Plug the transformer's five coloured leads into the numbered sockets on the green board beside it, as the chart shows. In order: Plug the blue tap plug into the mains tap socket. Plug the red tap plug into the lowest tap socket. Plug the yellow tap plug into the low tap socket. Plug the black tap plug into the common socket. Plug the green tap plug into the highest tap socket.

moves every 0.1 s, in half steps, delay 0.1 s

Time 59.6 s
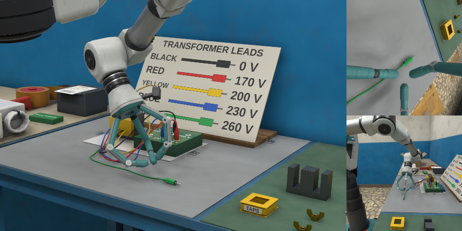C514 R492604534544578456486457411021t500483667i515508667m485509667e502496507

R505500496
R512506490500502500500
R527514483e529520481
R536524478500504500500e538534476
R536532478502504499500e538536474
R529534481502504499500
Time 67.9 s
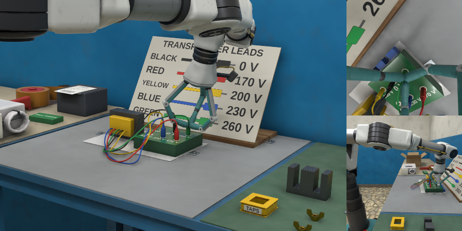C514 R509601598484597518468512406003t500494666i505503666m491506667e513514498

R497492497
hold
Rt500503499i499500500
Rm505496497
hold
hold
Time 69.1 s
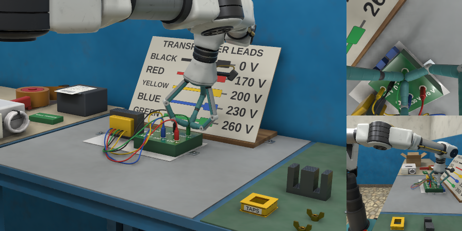C514 R510600598484597517468511406007t500491667i508505667m491506667e514513497

hold
Rt500498500
R499488496
R502472490
R506446479505502503500
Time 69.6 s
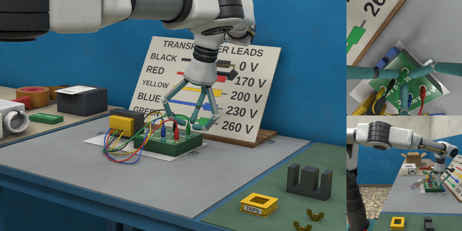C514 R510600598484597517468511406021t500483667i515509667m485509667e514513497

R507420468509502508500
R501406460516504516500e564458420
R490400454522506523500e573464403
R477412451525506526500
R469424453523506525500
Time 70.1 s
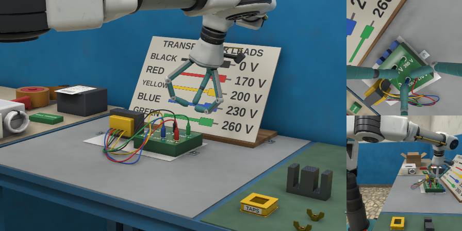C514 R510584592477594526464517408022t500483667i515509667m485509667e524505486

R471442462519504520500
R474458472513504515500
R480474483509502511500
hold
hold
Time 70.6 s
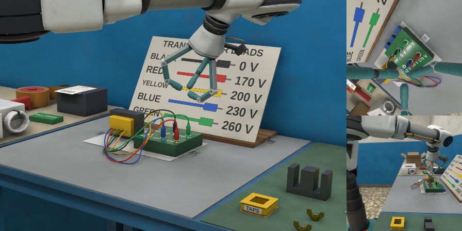C514 R505575587467587537459523412022t500483667i515509667m485509667e533503471

hold
hold
hold
hold
hold
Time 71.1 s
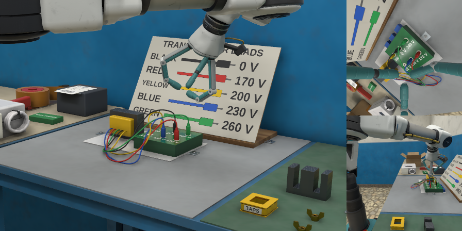C514 R504574587466586538459523412022t500483667i515509667m485509667e533504470

hold
hold
hold
hold
hold
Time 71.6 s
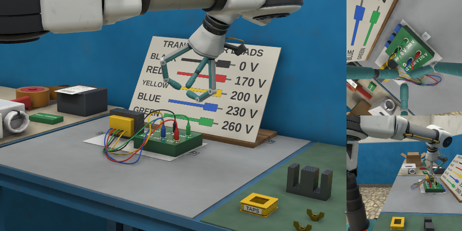C514 R504574587466586538459523412022t500483667i515509667m485509667e533504470

done
